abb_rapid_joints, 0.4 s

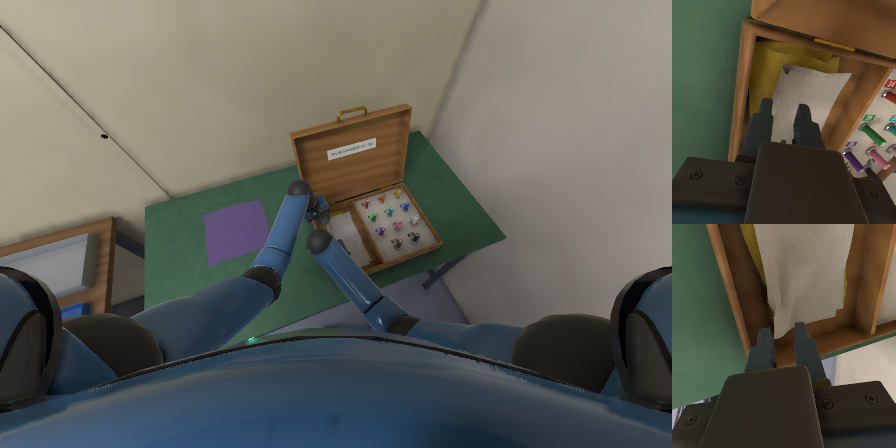R joints -40 7 88 -18 -100 13, 417 -19 81, 13 -29 -95, 41 -86 32, 23. L joints -12 23 66 15 -78 36, 590 49 82, 14 -29 -95, 41 -86 32, 25. Torso joints 844. Base. Head 0 60. Camera 97 0 903, 50 0 -87, 0 -100 0
T_ROB_R: MoveAbsJ [-40.3,7.4,87.5,-18.0,-99.6,12.5], vmax, fine, tool0;
T_ROB_R: g_MoveTo 23.3;
T_ROB_L: MoveAbsJ [-12.1,22.6,66.2,15.0,-77.6,35.7], vmax, fine, tool0;
T_ROB_L: g_MoveTo 24.8;
Set_torso [843.8];
Set_base [0.0,0.0,0.0];
Set_head [0.0,60.3];

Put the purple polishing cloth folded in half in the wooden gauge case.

T_ROB_R: MoveAbsJ [-36.5,5.4,96.0,-10.7,-102.0,-3.0], vmax, fine, tool0;
T_ROB_R: g_MoveTo 29.4;
T_ROB_L: MoveAbsJ [-13.4,19.6,77.0,7.1,-88.9,50.9], vmax, fine, tool0;
T_ROB_L: g_MoveTo 29.3;
Set_base [0.0,-0.1,0.0];
